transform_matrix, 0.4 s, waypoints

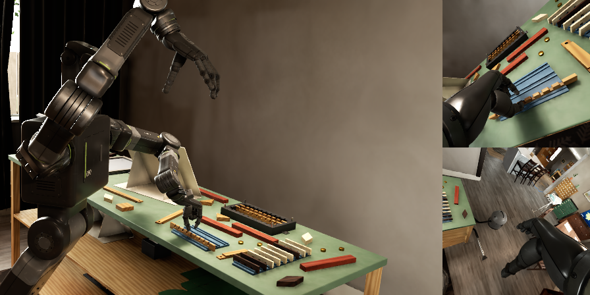R 422 -273 1469, 0 0 -100, 100 0 0, 96, tips 15 -12 123, 21 106 124, 4 106 125, -13 107 122, -28 104 102. L 338 300 918, 5 6 -100, -60 -80 -8, 8, tips 15 -30 124, 16 -63 125, 7 -44 74, -10 -40 66, -22 -39 59. Base. Camera 678 -1458 1572, -14 97 -19, 99 16 7
right matrix: 0.000 1.000 -0.003 0.422 1.000 0.000 0.001 -0.273 0.001 -0.003 -1.000 1.469; gripper: 0.096; thumb: 0.015 -0.012 0.123; index: 0.021 0.106 0.124; middle: 0.004 0.106 0.125; ring: -0.013 0.107 0.122; little: -0.028 0.104 0.102
left matrix: 0.798 -0.601 0.047 0.338 -0.602 -0.796 0.060 0.300 0.001 -0.076 -0.997 0.918; gripper: 0.008; thumb: 0.015 -0.030 0.124; index: 0.016 -0.063 0.125; middle: 0.007 -0.044 0.074; ring: -0.010 -0.040 0.066; little: -0.022 -0.039 0.059
base: 0.000 0.000 0.000

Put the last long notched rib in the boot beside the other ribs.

right matrix: 0.000 1.000 -0.003 0.422 1.000 0.000 0.000 -0.273 0.000 -0.003 -1.000 1.470
left matrix: 0.798 -0.601 0.047 0.338 -0.603 -0.796 0.059 0.299 0.002 -0.076 -0.997 0.895; index: 0.015 -0.063 0.125; middle: 0.007 -0.043 0.074
